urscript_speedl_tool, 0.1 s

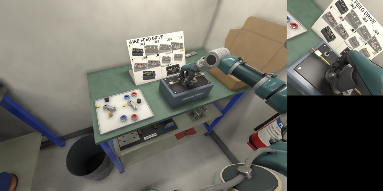R 235 458 529, 1 100 0, -52 1 85, 11, tips 14 32 124, 24 57 125, 6 58 124, -10 43 56, -22 42 51. Camera 1441, 0 74 67, 100 0 0

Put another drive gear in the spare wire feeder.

speedl(in_tool([0.000, 0.000, 0.000, 0.00, 0.00, 0.00]), a=5)
rq_move(255)
set_thumb([-0.004, -0.032, 0.007])
set_index([0.000, 0.000, 0.000])
set_middle([0.000, 0.023, 0.009])
set_ring([0.000, 0.000, 0.000])
set_little([0.000, 0.000, 0.000])
